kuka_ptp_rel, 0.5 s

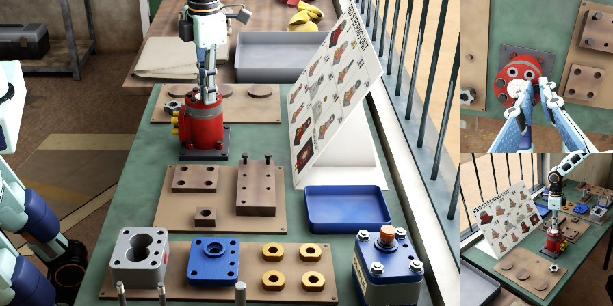R joints -2 27 1 109 -1 44 -7, 490 22 969, 0 0 -100, 18 -98 0, 12. Torso joints 400. Base. Camera 314 -1095 1527, 16 83 -53, 98 -21 -2

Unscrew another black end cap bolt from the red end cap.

PTP_REL {A1 0.94, A2 0.22, A3 1.40, A4 -0.15, A5 -1.26, A6 0.12, A7 -6.67}
GRIP(27.0)
